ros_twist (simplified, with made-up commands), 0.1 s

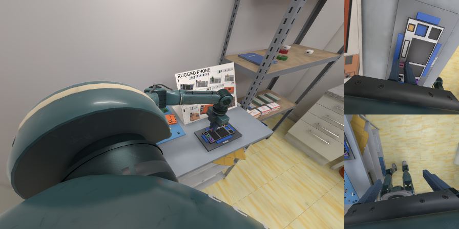R 327 -130 369, 0 0 -100, 0 -100 0, 110. L 505 336 35, -1 0 -100, -11 -99 0, 13. Base. Head 58 43. Camera 72 70 563, 39 62 -68, 85 -53 0

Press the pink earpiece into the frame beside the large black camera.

right_twist: {linear: {x: 0.000, y: 0.000, z: 0.000}, angular: {x: 0.00, y: 0.00, z: 0.00}}
right_gripper: {position: 0.110}
left_twist: {linear: {x: 0.000, y: 0.000, z: 0.005}, angular: {x: 0.00, y: 0.00, z: 0.00}}
left_gripper: {position: 0.000}
cmd_vel: {linear: {x: 0.000, y: 0.000}, angular: {z: 0.00}}
head: {pan: 0.00, tilt: 0.00}
